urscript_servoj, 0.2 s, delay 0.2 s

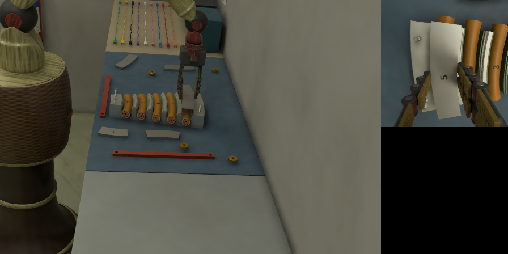R joints -4 25 28 84 0 44 -93, 644 42 100, -1 0 -100, -99 -12 1, 45. Torso joints 277. Base. Camera 641 -1599 935, 1 86 -51, 99 4 10
servoj([-0.0686, 0.4277, 0.4940, 1.4609, 0.0014, 0.7628, -1.6253])
rq_move(169)
set_torso([0.277])
set_base([0.000, 0.000, 0.0000])

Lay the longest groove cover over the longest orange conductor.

servoj([-0.0706, 0.4380, 0.4678, 1.4811, 0.0006, 0.7560, -1.6260])
rq_move(189)
